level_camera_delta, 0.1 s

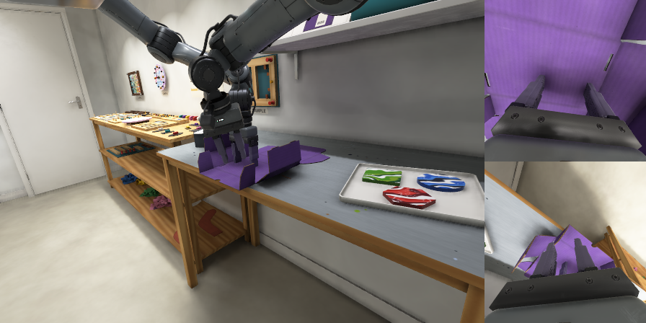R -38 179 609, 18 96 21, -98 18 2, 36. L -13 268 821, 0 100 0, -65 0 76, 76. Base. Camera 1083, -3 31 95, 100 9 0

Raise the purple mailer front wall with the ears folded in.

R486505514497471477500 L498510499500500500499 B500500500
